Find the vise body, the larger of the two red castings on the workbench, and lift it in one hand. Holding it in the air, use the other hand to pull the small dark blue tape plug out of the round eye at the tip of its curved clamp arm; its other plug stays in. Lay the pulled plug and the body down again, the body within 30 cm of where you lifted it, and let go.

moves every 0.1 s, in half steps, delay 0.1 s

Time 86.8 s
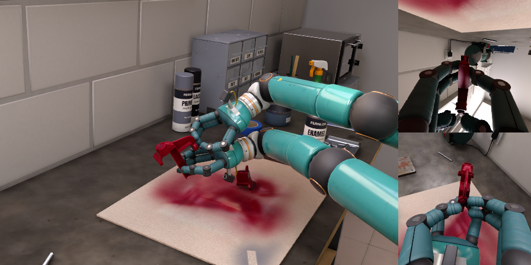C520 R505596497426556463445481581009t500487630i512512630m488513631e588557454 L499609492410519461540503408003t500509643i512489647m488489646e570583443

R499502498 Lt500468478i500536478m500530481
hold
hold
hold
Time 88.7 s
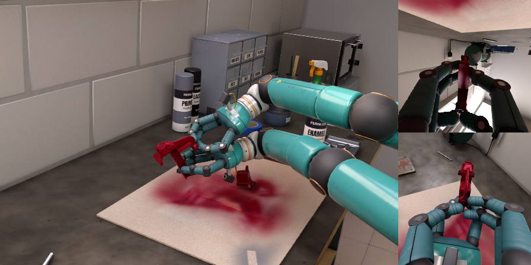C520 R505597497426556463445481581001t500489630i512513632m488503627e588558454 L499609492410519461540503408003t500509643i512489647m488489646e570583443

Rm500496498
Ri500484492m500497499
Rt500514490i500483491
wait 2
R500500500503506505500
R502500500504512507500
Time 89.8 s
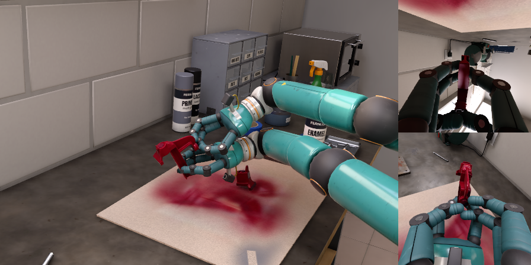C520 R505597497422554468450478584000t500490630i512513633m488500626e589558450 L499609492410519461540503408003t500509643i512489646m488489646e570583443

R500502500t500504498i500495498m500499500
Rt500499500i500501500m500501500
Rt500498500i500502500m500502500
Rt500497500i500504500m500503500
Rt500497500i500502500m500503500
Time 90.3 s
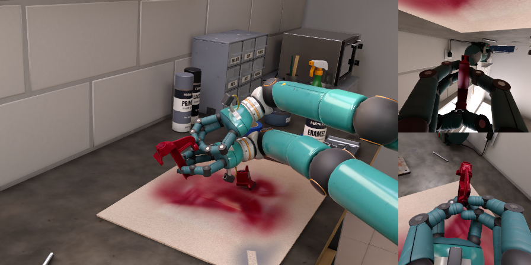C520 R505597497422554468450478584001t500489630i512514633m488500627e589558450 L499609492410519461540503408003t500509643i512489646m488489646e570583443

Ri500499500
R500502500502500500500t500498500
Ri500499500
Rt500498501
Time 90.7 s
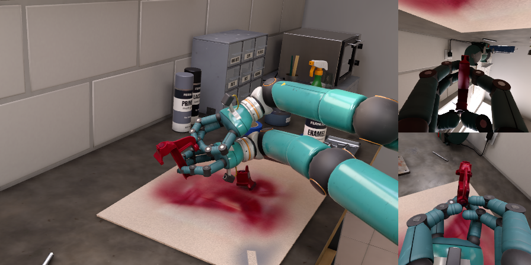C520 R505597497422554468450478584005t500487629i512515633m488503627e589558450 L499609492410519461540503408003t500509643i512489646m488490645e570583443

hold
hold
R502498500t500489502i500507499m500513502
R504498501498500500500t500487502m500515503
R506500501496494499500t500487502i500505499m500514503
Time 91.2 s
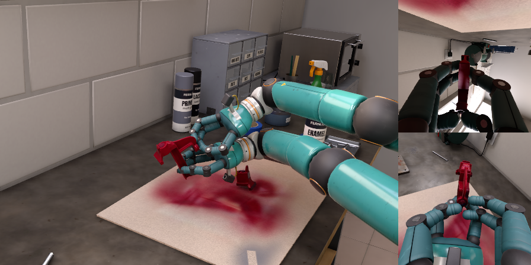C520 R505597497422554469450477584008t500485629i512515632m488505627e589558450 L499609492410519461540503408003t500509644i512489646m488490645e570583443

R506500501494490501500t500495500i500502499
R504500501494492501500t500502499i500500499
Rt500504499m500502501
Rt500504499
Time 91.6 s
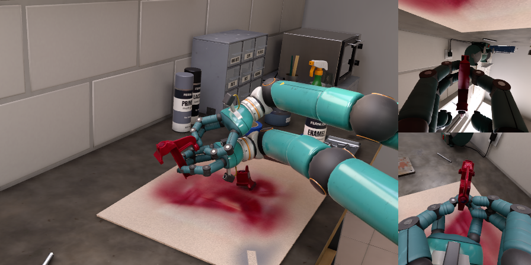C520 R506597497424553463446480582027t500475630i512520631m488519630e588558454 L499609492410519461540503408003t500509644i512489646m488490645e570583443

hold
Rt500505500i500496500m500496500
Rt500505500i500495500m500495500
R500498498i500495500m500495500
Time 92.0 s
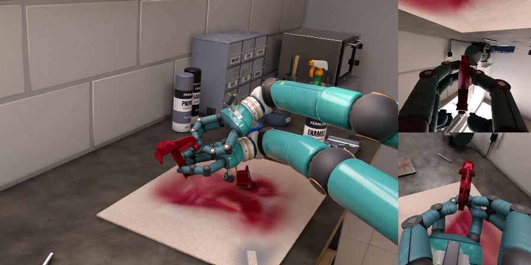C520 R507597497424553462446480582023t500479629i512520631m488519631e588558454 L499609492410519461540503408003t500509644i512489646m488490645e570583443

Rt500503500i500495500m500495500
R499498498t500503500i500496500 Lt500469481i500537475
R499500498t500503500
R499502498t500500499i500499499
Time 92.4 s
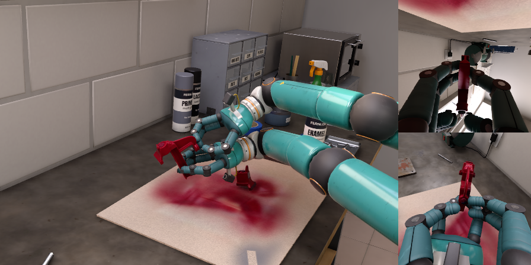C520 R506597497424553462446480582011t500485630i512513631m488513630e588558454 L499609492410519461540503408003t500509644i512489646m488490645e570583443

Rt500504497i500495498m500495498
Rt500501499i500498499m500499499
Rt500506497i500495498m500495498
Rt500500502i500502501m500502501
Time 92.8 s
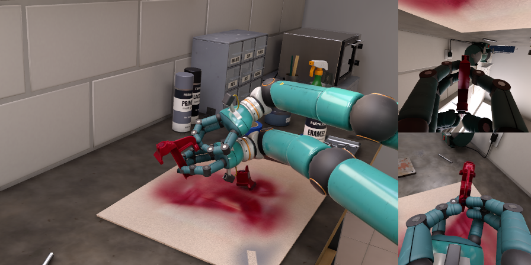C520 R506597497424553462446480582006t500487628i512510630m488510629e588558454 L499609492410519461540503408003t500510644i512489646m488490645e570583443

hold
R498502500t500498502
R497502497
R497502497
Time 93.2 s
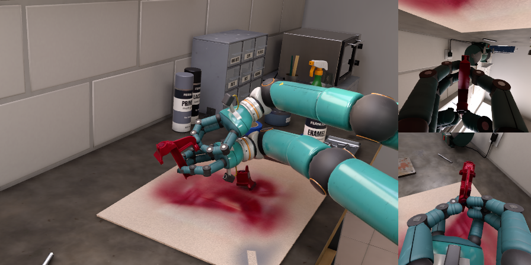C520 R506598497424553462446480582007t500487629i512511630m488511630e588558454 L499609492410519461540503408003t500510644i512489646m488490645e570583443

hold
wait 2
Rt500505500i500496500m500495500
hold
R500500500t500505500i500496500
